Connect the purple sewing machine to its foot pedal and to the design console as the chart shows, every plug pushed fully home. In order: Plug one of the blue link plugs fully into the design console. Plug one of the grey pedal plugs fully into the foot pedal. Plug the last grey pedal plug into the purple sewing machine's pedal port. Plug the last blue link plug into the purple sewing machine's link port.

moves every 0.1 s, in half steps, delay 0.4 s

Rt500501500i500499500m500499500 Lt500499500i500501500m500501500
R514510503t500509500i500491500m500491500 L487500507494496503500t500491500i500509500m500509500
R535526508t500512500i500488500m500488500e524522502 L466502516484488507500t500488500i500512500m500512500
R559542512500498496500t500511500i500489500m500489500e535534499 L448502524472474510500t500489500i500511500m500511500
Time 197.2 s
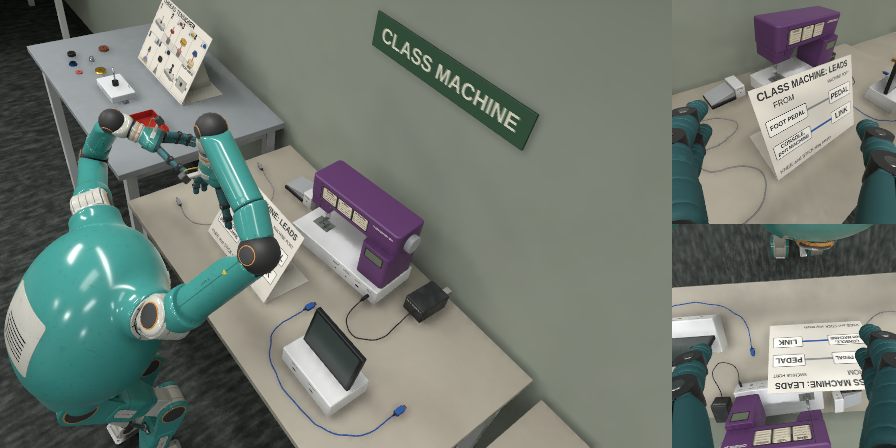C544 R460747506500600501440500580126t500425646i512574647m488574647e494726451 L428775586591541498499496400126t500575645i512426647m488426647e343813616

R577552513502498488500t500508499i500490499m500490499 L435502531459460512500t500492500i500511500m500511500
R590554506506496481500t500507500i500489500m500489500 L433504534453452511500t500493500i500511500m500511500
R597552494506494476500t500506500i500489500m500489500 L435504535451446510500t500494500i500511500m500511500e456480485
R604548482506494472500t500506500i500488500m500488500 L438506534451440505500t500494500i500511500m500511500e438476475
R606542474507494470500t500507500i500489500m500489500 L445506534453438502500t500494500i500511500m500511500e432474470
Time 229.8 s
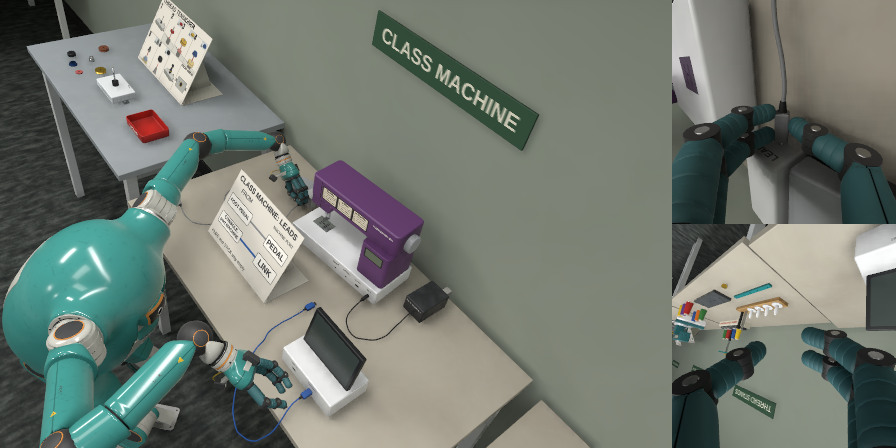C544 R513781400580558484502524597031t500475645i512523647m488523647e419761352 L518848626546569444455573552011t500513644i512484646m488485646e428793622

hold
L498498501t500502500
L493488505
L485476505502502499500t500506500i500496500m500495500
L478464499512508498500t500511500i500490500m500489500
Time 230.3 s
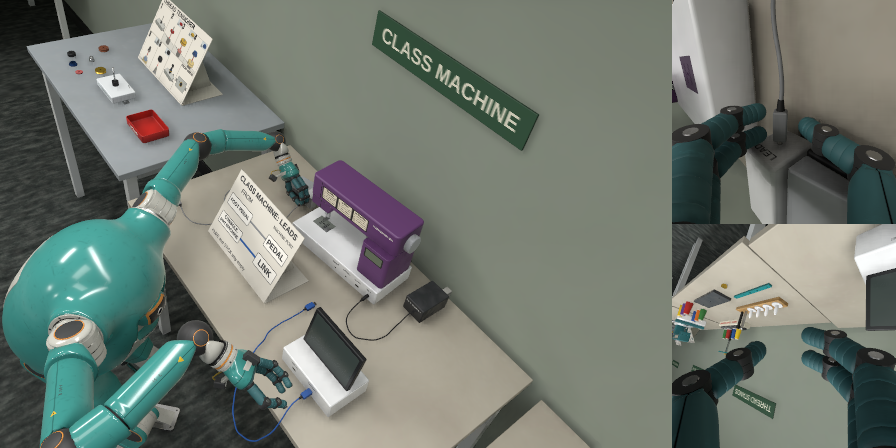C544 R513781400580558484502524597031t500475645i512523647m488523647e419761352 L518848626547568444455573552030t500523645i512476646m488476646e428793622

L475456490527518497500t500505500i500496500m500496500
L481452477540532494500t500509500i500490500m500490500
L488454472551542495500t500504500i500496500m500496500
L498460477554548496500t500512500i500488500m500488500
L504466486552552498500t500504500i500496500m500496500
